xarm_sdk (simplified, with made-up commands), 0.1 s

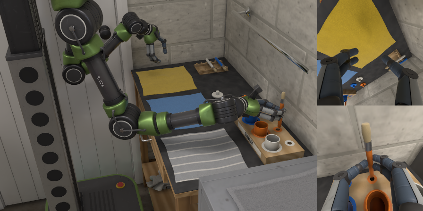R 721 -345 917, 95 -14 -29, -15 -99 0, 7, tips 0 -12 145, 12 12 147, -12 12 146. L 428 251 919, 34 0 -94, 72 64 26, 54, tips 0 36 146, 12 -35 146, -12 -35 146. Base. Camera 90 -1339 1649, 17 83 -53, 97 -22 -5
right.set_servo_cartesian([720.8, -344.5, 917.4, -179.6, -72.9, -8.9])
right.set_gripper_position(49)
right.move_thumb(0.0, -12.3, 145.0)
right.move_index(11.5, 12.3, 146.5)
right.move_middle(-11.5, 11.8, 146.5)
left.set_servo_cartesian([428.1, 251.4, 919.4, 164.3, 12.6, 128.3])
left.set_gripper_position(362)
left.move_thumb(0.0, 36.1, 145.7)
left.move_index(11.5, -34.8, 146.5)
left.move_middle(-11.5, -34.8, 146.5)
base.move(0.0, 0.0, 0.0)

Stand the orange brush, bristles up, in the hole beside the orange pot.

right.set_servo_cartesian([718.5, -344.3, 915.9, -179.8, -72.7, -8.7])
right.set_gripper_position(0)
right.move_thumb(0.0, -2.2, 141.2)
right.move_index(11.5, 3.1, 143.1)
right.move_middle(-11.5, 3.9, 143.1)
left.set_servo_cartesian([428.1, 251.7, 919.3, 164.4, 12.6, 128.3])
left.move_thumb(0.0, 36.5, 144.9)
left.move_index(11.5, -35.2, 146.3)
left.move_middle(-11.5, -35.2, 146.3)
